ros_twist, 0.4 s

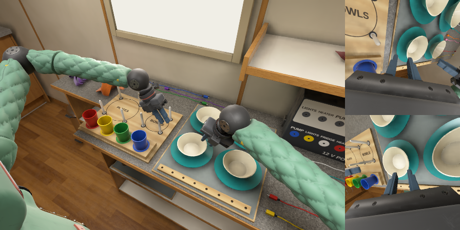R 619 -202 159, 19 38 -90, 4 -92 -38, 26. L 646 11 147, 0 -52 -86, 0 -86 52, 26. Base. Camera 137 -334 765, 62 37 -69, 49 -87 -3

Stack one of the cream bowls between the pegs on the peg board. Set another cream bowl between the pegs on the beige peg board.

right_twist: {linear: {x: 0.028, y: -0.238, z: -0.012}, angular: {x: 0.26, y: 0.31, z: 0.07}}
right_gripper: {position: 0.026}
left_twist: {linear: {x: -0.005, y: -0.115, z: -0.080}, angular: {x: -0.02, y: 0.00, z: 0.00}}
left_gripper: {position: 0.026}
cmd_vel: {linear: {x: 0.000, y: 0.000}, angular: {z: 0.000}}
